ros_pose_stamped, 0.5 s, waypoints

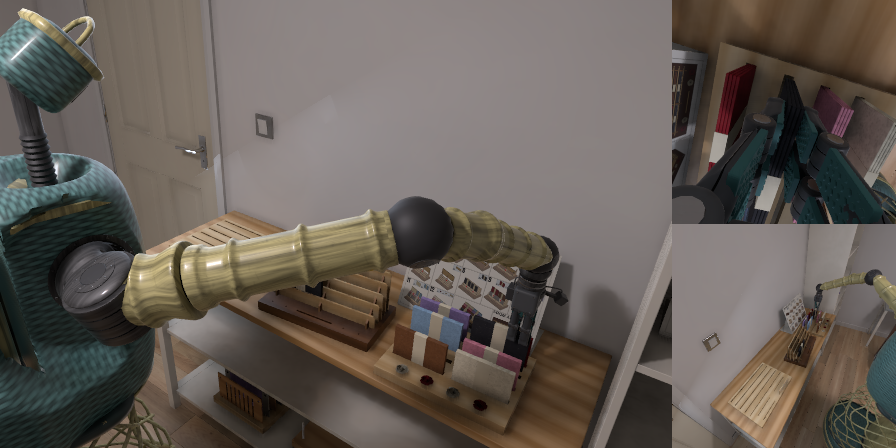R 894 -569 937, -1 0 -100, -97 -24 1, 12. Base. Camera -136 -992 1744, 61 65 -45, 74 -67 3
pose: {position: {x: 0.8936, y: -0.5691, z: 0.9368}, orientation: {x: 0.788, y: -0.616, z: -0.001, w: 0.003}}
gripper: {position: 0.0119}
base: {forward: 0.0000, left: 0.0000, turn_left: 0.000}

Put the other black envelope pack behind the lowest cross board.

pose: {position: {x: 0.8883, y: -0.5571, z: 1.0393}, orientation: {x: 0.788, y: -0.616, z: -0.001, w: 0.003}}
gripper: {position: 0.0001}
